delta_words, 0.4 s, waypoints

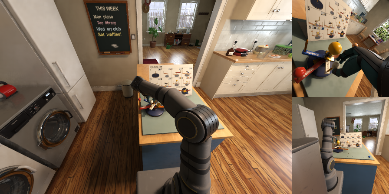R 38 443 505, -6 99 12, 88 0 47, 27, tips 13 20 105, 20 59 106, 6 59 105. Base. Head -5 39. Camera 1479, 0 63 77, 100 0 0

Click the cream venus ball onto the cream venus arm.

R left 1 down 5 close 24t500511498i499491498m500493498 B500500500 E500500
